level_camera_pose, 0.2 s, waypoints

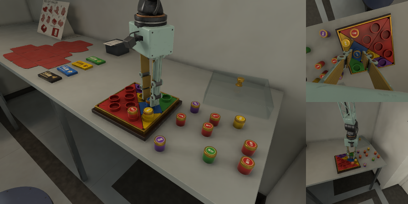R -4 336 519, 0 100 0, -53 0 85, 42. Base. Camera 1236, 1 57 82, 100 -1 0
R499584380500600500447500585042 B500500500

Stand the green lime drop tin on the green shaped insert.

R499579380500600500447500585042
